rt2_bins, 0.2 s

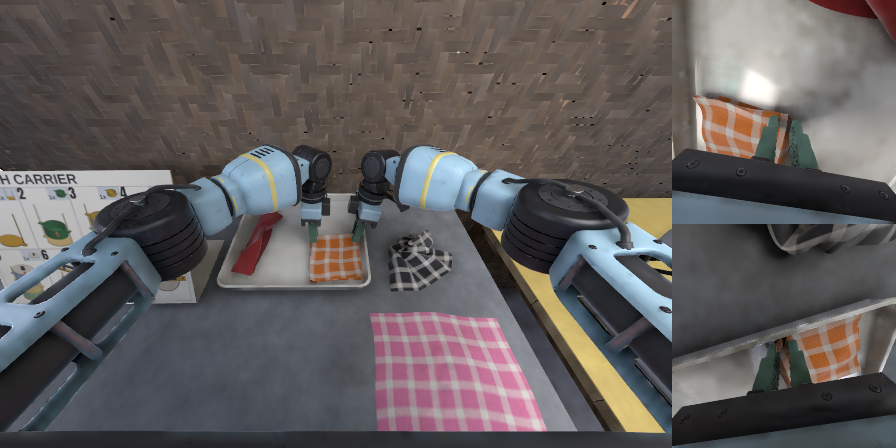R 610 -55 836, -15 23 -96, -99 -1 15, 13. L 610 63 836, -16 3 -99, 99 1 -16, 17. Base. Head 0 46. Camera 197 0 1305, 70 0 -72, 0 -100 0

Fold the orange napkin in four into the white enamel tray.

0 134 128 128 128 118 128 205 134 128 129 128 118 128 202 128 128 128 128 128
